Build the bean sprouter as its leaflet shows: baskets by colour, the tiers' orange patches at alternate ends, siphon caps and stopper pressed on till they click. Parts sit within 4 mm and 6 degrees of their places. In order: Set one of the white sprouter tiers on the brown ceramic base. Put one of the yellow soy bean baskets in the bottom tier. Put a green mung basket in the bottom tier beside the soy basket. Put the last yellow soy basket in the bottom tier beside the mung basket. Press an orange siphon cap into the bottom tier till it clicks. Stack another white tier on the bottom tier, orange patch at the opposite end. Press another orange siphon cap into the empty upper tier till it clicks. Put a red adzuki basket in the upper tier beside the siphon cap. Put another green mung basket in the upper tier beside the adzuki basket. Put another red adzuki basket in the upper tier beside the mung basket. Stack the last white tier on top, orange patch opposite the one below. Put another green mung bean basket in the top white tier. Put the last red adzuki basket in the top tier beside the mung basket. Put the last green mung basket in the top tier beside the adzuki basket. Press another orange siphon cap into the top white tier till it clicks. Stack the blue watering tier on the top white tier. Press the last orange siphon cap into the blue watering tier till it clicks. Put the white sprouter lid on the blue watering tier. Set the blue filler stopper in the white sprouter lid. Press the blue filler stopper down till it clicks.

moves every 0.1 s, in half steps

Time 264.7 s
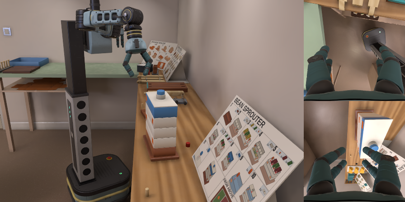C518 R490554496512596473598493519039t518472631i519527631m481528631r481472631e425507560 L437559776500600500517500402112t519566631i519434631m481434631r481566631e365527792

hold
hold
hold
hold
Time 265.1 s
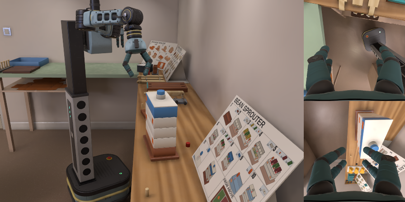C518 R490554496512596473598493519040t518472631i519528631m481528631r481472631e425507560 L437559776500600500517500402112t519566631i519434631m481434631r481566631e365527792

R500500500
hold
hold
hold
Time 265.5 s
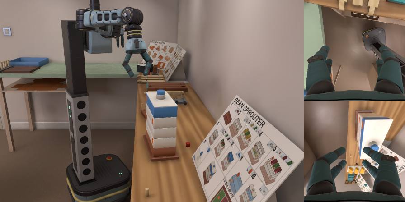C518 R490554496512596473598493519040t518472631i519528631m481528631r481472631e425507560 L437559776500600500517500402112t519566631i519434631m481434631r481566631e365527792

hold
hold
hold
hold
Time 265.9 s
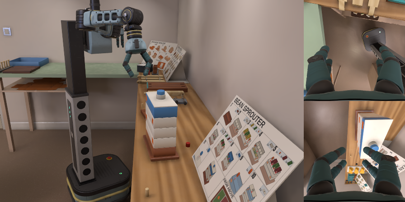C518 R490554496512596473598493519040t518472631i519528631m481528631r481472631e425507560 L437559776500600500517500402112t519566631i519434631m481434631r481566631e365527792

done
